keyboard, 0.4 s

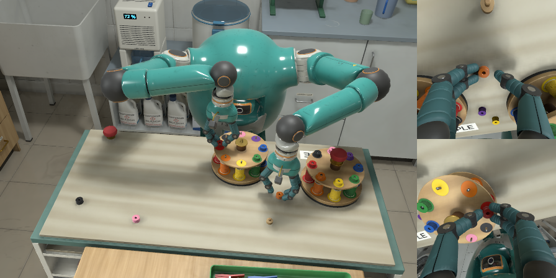R 44 812 928, 0 100 0, -94 0 33, 9, tips 0 -14 144, 12 12 146, -12 13 146. L 211 888 796, -1 100 0, -92 0 38, 27, tips 0 22 145, 12 -22 146, -12 -22 146. Base. Camera 920, 1 65 76, 100 -1 0

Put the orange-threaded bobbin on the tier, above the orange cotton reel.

R> f6 w1 x9 L> f5 x11 thumb 0 -6 0 index 0 5 0 middle 0 5 0
